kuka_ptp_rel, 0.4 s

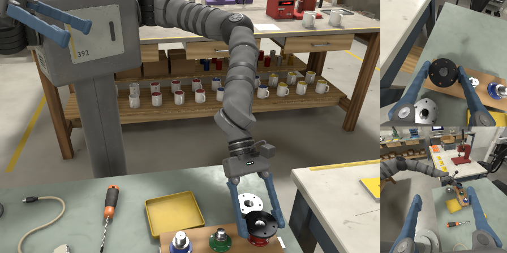R joints 64 63 -16 142 -110 86 -4, 401 -147 1277, 57 69 -44, 80 -59 10, 124. L joints 89 18 -113 68 -130 39 45, 789 61 899, 66 -22 -72, -32 -95 0, 72. Camera 1068 -340 1460, -68 50 -54, 59 81 0

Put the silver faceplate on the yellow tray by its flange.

R: PTP_REL {A1 -0.03, A2 0.03, A3 0.05, A4 0.02, A5 0.03, A6 -0.01, A7 0.00}
L: PTP_REL {A1 0.05, A2 0.21, A3 -0.03, A4 0.24, A5 0.10, A6 -0.13, A7 -0.23}
L: GRIP(97.5)
